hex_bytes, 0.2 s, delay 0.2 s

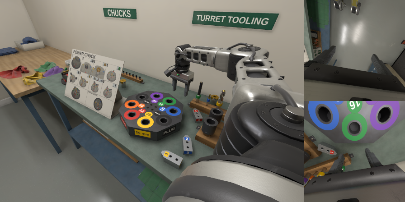R 150 389 636, 5 100 5, -69 0 73, 64. L -366 50 -45, 0 100 0, -61 0 -80, 110. Base. Head -53 36. Camera 1358, 0 58 81, 100 0 0

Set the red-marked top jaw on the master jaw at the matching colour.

8008008008008008006A18008008008008008000008168007FE800800
